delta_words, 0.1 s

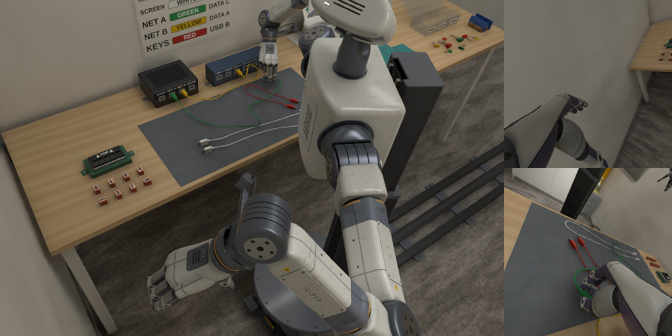R 122 1063 1443, -1 100 0, 2 0 -100, 7, tips 17 37 124, 24 61 126, 6 59 125, -11 43 56, -22 42 51. L -70 668 319, 0 100 0, 100 0 5, 96, tips 15 12 123, 21 -106 124, 4 -106 125, -13 -107 122, -28 -104 102. Base. Camera 1097, 3 75 66, 100 -4 0

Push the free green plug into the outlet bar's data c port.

R right 1 down 3 away 2 ccw 9 close 7t500518493i497487495m500491495r500500500l501499500 L right 0 B500500500
